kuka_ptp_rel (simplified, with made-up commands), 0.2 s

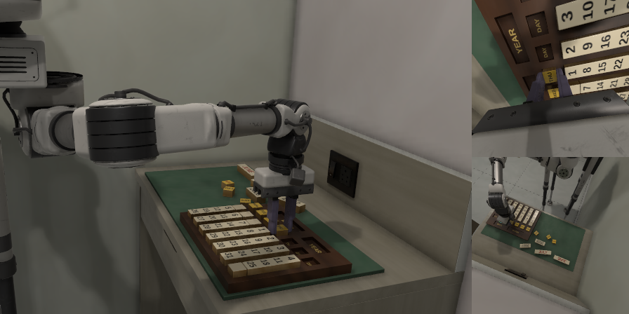R joints 81 102 -90 111 101 -86 119, 662 -196 43, 0 0 -100, -100 -1 0, 24. Torso joints 519. Camera 240 -971 437, 36 89 -28, 93 -36 5

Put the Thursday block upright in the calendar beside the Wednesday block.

GRIP(39.5)
